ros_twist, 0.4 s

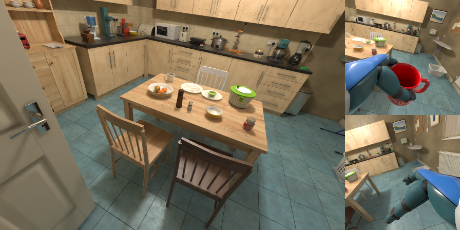R 479 -202 171, 39 73 -56, 88 -47 0, 96, tips 15 -12 123, 21 106 124, 4 106 125. L 529 238 204, 37 -69 -62, -88 -47 1, 76, tips 15 -3 124, 21 -91 125, 4 -95 126. Base. Camera 107 979 525, 76 28 -58, 42 -90 12

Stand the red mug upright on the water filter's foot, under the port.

right_twist: {linear: {x: 0.000, y: 0.000, z: 0.000}, angular: {x: 0.00, y: 0.00, z: 0.00}}
right_gripper: {position: 0.096}
right_thumb: {thumb_x: 0.000, thumb_y: 0.000, thumb_z: 0.000}
right_index: {index_x: 0.000, index_y: 0.000, index_z: 0.000}
right_middle: {middle_x: 0.000, middle_y: 0.000, middle_z: 0.000}
left_twist: {linear: {x: 0.000, y: 0.000, z: 0.000}, angular: {x: 0.00, y: 0.00, z: 0.00}}
left_gripper: {position: 0.061}
left_thumb: {thumb_x: 0.000, thumb_y: 0.000, thumb_z: 0.000}
left_index: {index_x: 0.000, index_y: 0.000, index_z: 0.000}
left_middle: {middle_x: 0.000, middle_y: 0.000, middle_z: 0.000}
cmd_vel: {linear: {x: 0.198, y: 0.004}, angular: {z: 0.012}}
